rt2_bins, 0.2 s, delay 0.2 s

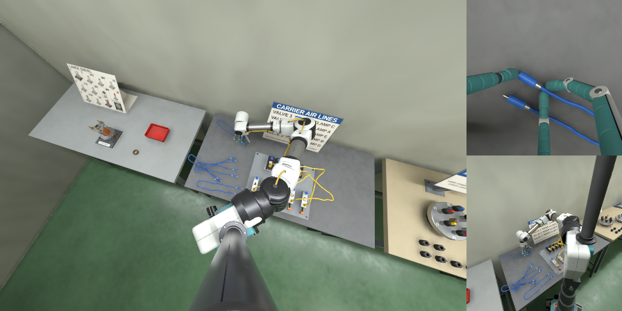R 487 -342 15, -4 -1 -100, 94 35 -4, 31, tips 0 -48 198, 8 4 200, -8 4 200. Base. Head -28 69. Camera 25 -36 1137, 32 -16 -93, -46 -89 0

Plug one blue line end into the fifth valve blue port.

0 128 128 128 128 127 128 231 128 129 129 128 128 128 128 128 128 128 128 128 128 128
